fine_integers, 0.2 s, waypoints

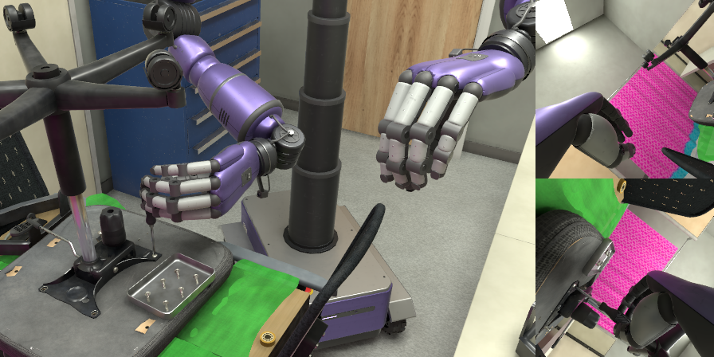R 545 -610 905, -25 -97 -4, 97 -25 0, 26, tips 26 56 217, 37 108 219, 7 109 219, -22 104 212, -48 108 191. L 951 -256 1140, 32 -45 -83, -20 83 -52, 16, tips 26 -61 217, 37 -103 219, 7 -103 219, -22 -104 213, -49 -108 191. Camera 1647 -705 1605, -81 26 -52, 29 96 2
54542,-61044,90520,14216,11004,-13676,2597,2630,5640,21746,3704,10850,21907,709,10864,21898,-2192,10450,21239,-4839,10804,19075,95116,-25553,113984,-4065,27553,-7493,1593,2630,-6062,21725,3712,-10272,21932,743,-10278,21934,-2212,-10408,21289,-4853,-10790,19118

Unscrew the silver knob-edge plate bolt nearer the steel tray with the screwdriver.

54776,-60929,90290,14751,10732,-14202,1128,2893,8200,20959,3632,9151,21350,718,9853,21503,-2193,10455,21244,-4844,10806,19078,94975,-25868,113959,-3989,27596,-7560,1607,2631,-6063,21726,3714,-10275,21934,744,-10297,21887,-2211,-10452,21259,-4847,-10787,19115
